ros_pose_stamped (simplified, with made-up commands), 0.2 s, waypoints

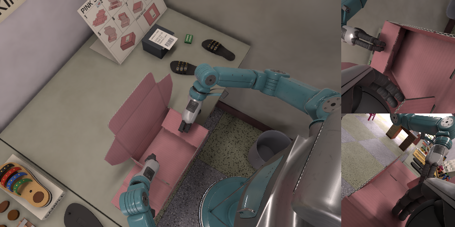R 451 -109 886, 0 8 -100, 0 100 8, 40, tips 15 19 125, 21 74 125, 4 75 126. L 502 129 881, 44 -4 -90, 7 100 -1, 39, tips 15 -20 124, 21 -74 126, 4 -74 125. Base. Camera 318 219 1818, 22 -32 -92, -85 -53 -1
right_pose: {position: {x: 0.4507, y: -0.1085, z: 0.8862}, orientation: {x: 0.001, y: 0.999, z: 0.041, w: 0.000}}
right_gripper: {position: 0.0398}
right_thumb: {thumb_x: 0.0151, thumb_y: 0.0194, thumb_z: 0.1246}
right_index: {index_x: 0.0210, index_y: 0.0738, index_z: 0.1254}
right_middle: {middle_x: 0.0042, middle_y: 0.0746, middle_z: 0.1256}
left_pose: {position: {x: 0.5023, y: 0.1293, z: 0.8806}, orientation: {x: 0.031, y: 0.974, z: -0.012, w: 0.224}}
left_gripper: {position: 0.0390}
left_thumb: {thumb_x: 0.0151, thumb_y: -0.0196, thumb_z: 0.1242}
left_index: {index_x: 0.0209, index_y: -0.0735, index_z: 0.1256}
left_middle: {middle_x: 0.0043, middle_y: -0.0736, middle_z: 0.1249}
base: {forward: 0.0000, left: 0.0000, turn_left: 0.000}

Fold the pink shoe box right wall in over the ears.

right_pose: {position: {x: 0.4503, y: -0.1084, z: 0.8828}, orientation: {x: 0.001, y: 0.999, z: 0.038, w: -0.002}}
right_gripper: {position: 0.0364}
right_thumb: {thumb_x: 0.0143, thumb_y: 0.0215, thumb_z: 0.1242}
right_index: {index_x: 0.0210, index_y: 0.0737, index_z: 0.1254}
right_middle: {middle_x: 0.0049, middle_y: 0.0738, middle_z: 0.1265}
left_pose: {position: {x: 0.5017, y: 0.1283, z: 0.8757}, orientation: {x: 0.029, y: 0.977, z: -0.010, w: 0.211}}
left_gripper: {position: 0.0295}
left_thumb: {thumb_x: 0.0151, thumb_y: -0.0245, thumb_z: 0.1242}
left_index: {index_x: 0.0209, index_y: -0.0677, index_z: 0.1251}
left_middle: {middle_x: 0.0043, middle_y: -0.0695, middle_z: 0.1249}
